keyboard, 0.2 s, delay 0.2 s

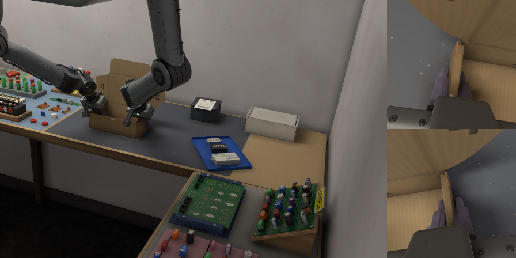R -133 702 1525, 21 82 54, 95 -5 -31, 14. L -334 710 1591, 18 83 53, 95 0 -31, 13. Base. Camera 736, 4 42 91, 100 -9 0

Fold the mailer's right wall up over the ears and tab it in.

R> f6 w1 x5 L> x13
